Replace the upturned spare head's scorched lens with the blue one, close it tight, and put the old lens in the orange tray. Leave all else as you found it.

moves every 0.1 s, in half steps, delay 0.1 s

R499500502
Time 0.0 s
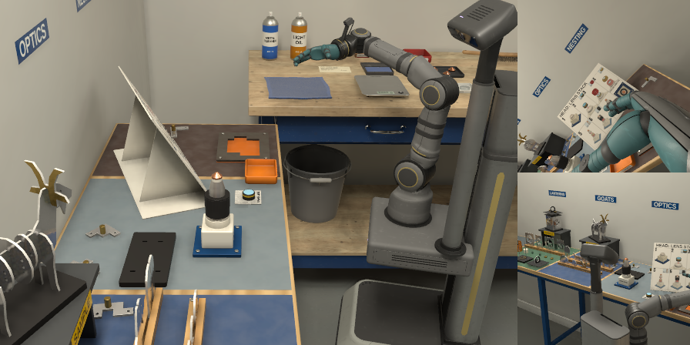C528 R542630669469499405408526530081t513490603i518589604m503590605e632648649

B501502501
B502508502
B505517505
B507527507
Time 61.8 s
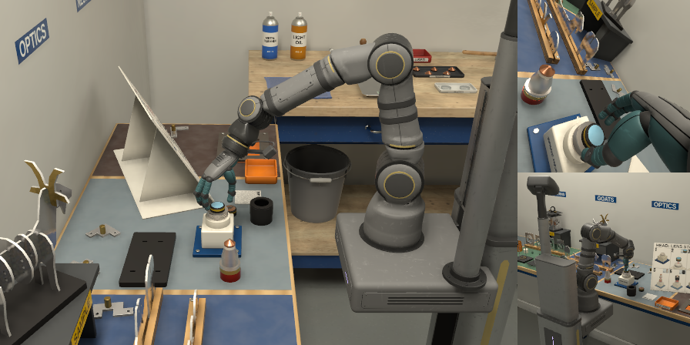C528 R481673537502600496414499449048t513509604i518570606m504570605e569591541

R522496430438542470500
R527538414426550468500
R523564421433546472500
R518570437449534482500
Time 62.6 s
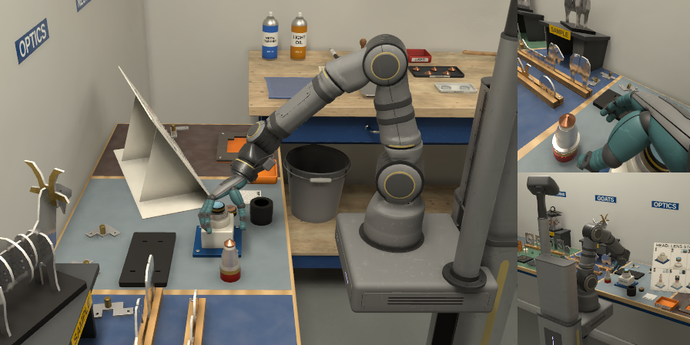C528 R486679518511585448402500480061t513502604i518577606m504576605e566592541

hold
hold
hold
R503516490
R505536478
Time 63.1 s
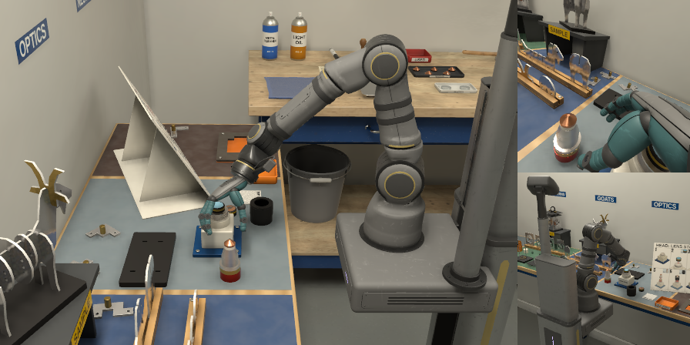C528 R486680518510585448402500480061t513502604i518577606m504576605e566592541

R510562463
R511578453
R511580451
R510572457
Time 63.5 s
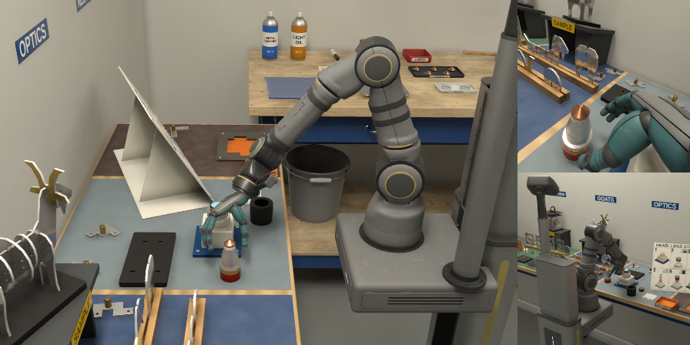C528 R488690512511585448402500480061t513502604i518577606m504576605e560594541

R508556467
R505542477t500503500i499498500m500497500
Rt500509500i499493500m500491500
R502512492t500513500i500489500m500488500
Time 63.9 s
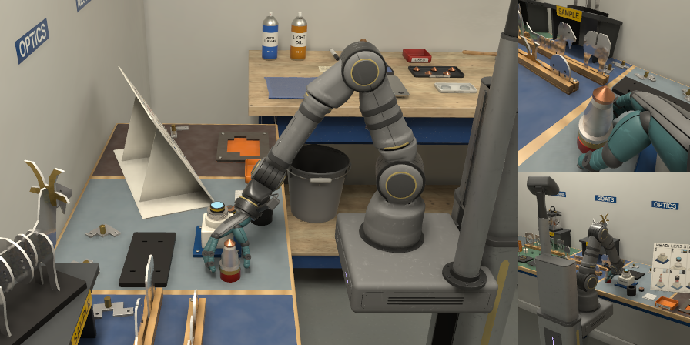C528 R489697507511585448402500480056t513505604i518574606m504573605e555596541

R501504498t500512500i500489500m500488500
R500502500t500511500i500489500m500488500
Rt500498500i500491500m500500501
Rt501508499i500495499m500498499
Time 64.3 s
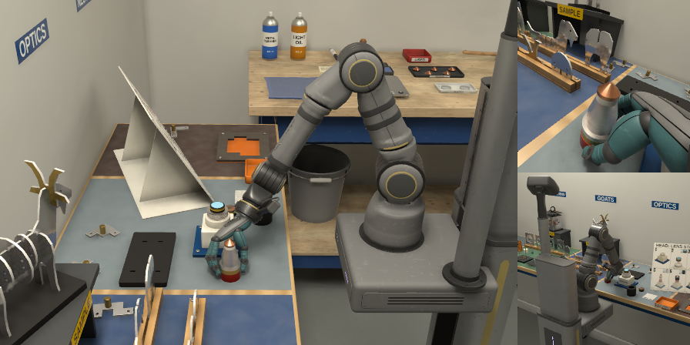C528 R489698507510585448402500480039t513512605i518564606m503564606e554596541

Rt501520496i500490498m500495498
Rt502525494i499489497m500494498
Rt501519496i499491498m500495499
Rt501521495i499487497m500492498
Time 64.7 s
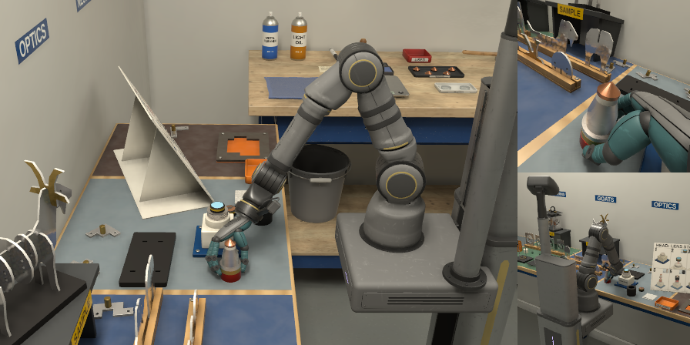C528 R489698507511585448402500480038t513514604i518564606m503564605e554596541

Rt501520496
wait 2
R499486502
R499468502
R499440502500506500500
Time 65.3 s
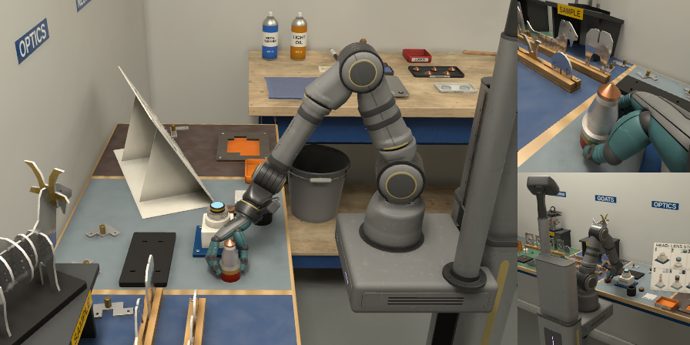C528 R489697507511585448402500480037t512514604i518564605m503564605e555596541

R499414504500512500500t502523495i500485497m501491498
R498394512500520500500t502526493i500484496
R496382520500526500500t503528492i499482496m501489497
R493380534500530500500
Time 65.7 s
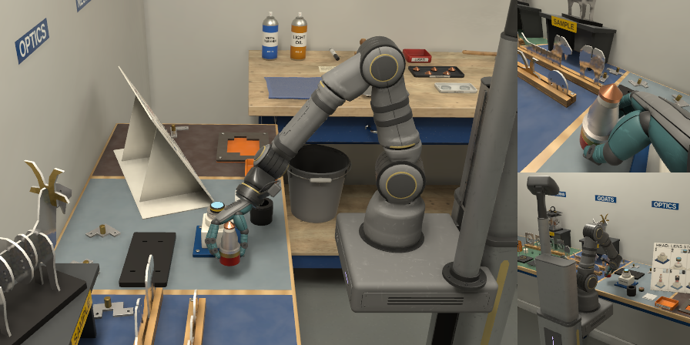C528 R488683508506585448401500488037t512514604i518564605m503564605e568591539

R489386547500532500500
R483402568498534499500
R476422587498536499500
R471448604498536499500
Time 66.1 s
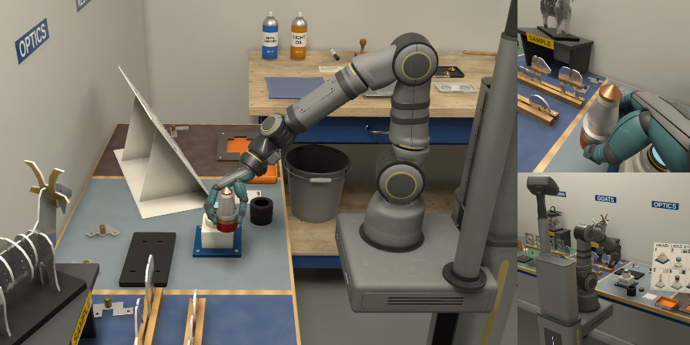C528 R486668516497585447400500505037t512514604i517564605m503564605e581590538

R470472612500534500500
R472498609500528500500
R473518596500524500500
R481534572500518500500
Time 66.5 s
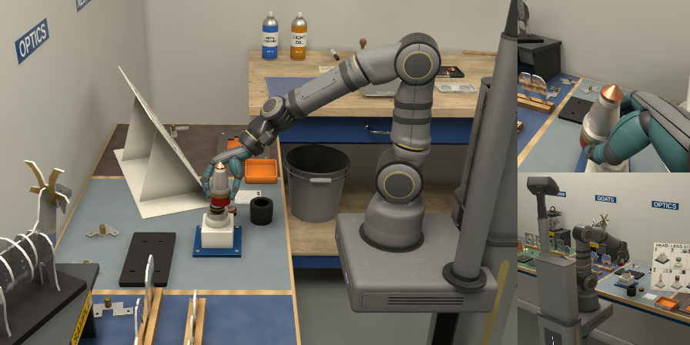C528 R482665531490585448402500519037t512514604i517564605m503564605e582590538

R488540544
R495532523
hold
R499508504500502500500
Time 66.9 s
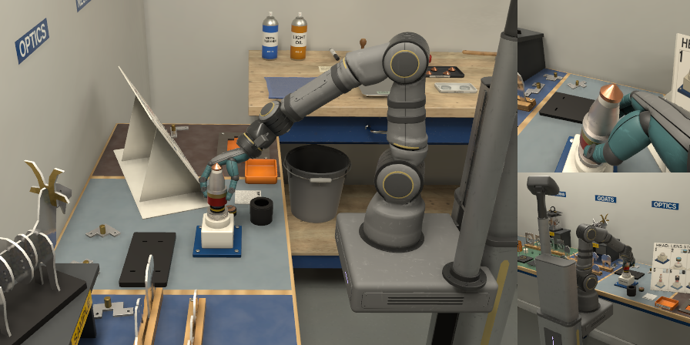C528 R481670538486585449403500525037t512514604i517564605m503564605e576590540

R499502502
hold
hold
R500506500505500497500
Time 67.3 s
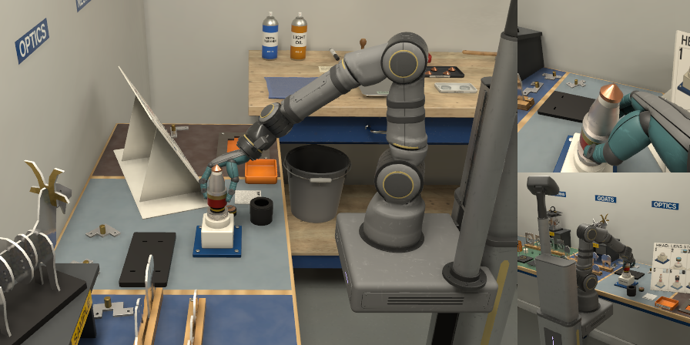C528 R481671538486585449403500526037t512514604i517564605m503564605e576590540

R500514500509500497500
R500522500
R500524500
R500518500
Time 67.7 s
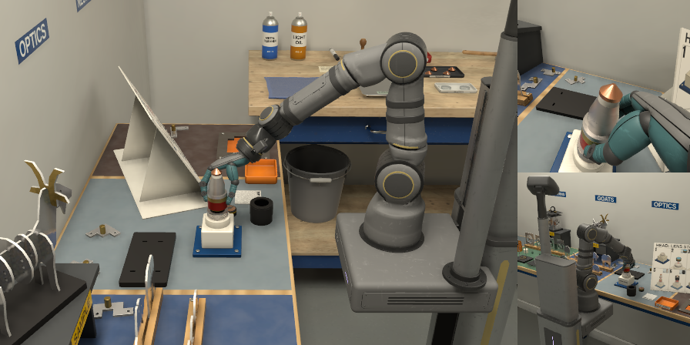C528 R481673538487587452403500526037t512514604i517564605m503564605e576590540

hold
hold
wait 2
R499500502t503521495i500486497m500492498
Rt501507499i500495499m500497499
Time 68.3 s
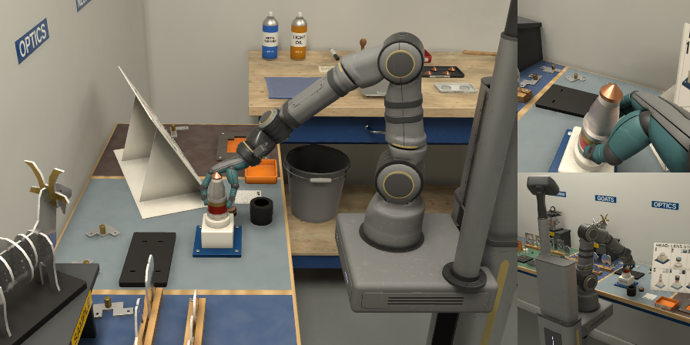C528 R481675538487587452403500526037t512514604i517564605m503564605e574590540

Rt500499500i500501500m500501500
hold
Rt500499500i500502500m500502500
Rt500498500i500502500m500502500
Rt500494500i500506500m500506500
Rt500490500i500510500m500510500
